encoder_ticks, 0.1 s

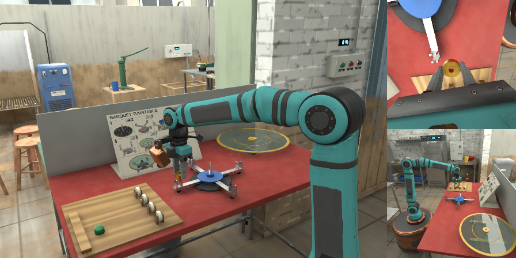R joints -26 1 104 0 75 -81, 600 267 107, 0 0 -100, -96 -29 0, 39. Camera -443 540 626, 91 -29 -30, -31 -95 -3
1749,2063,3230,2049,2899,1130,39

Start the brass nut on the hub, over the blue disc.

1828,2067,3215,2043,2905,1035,33
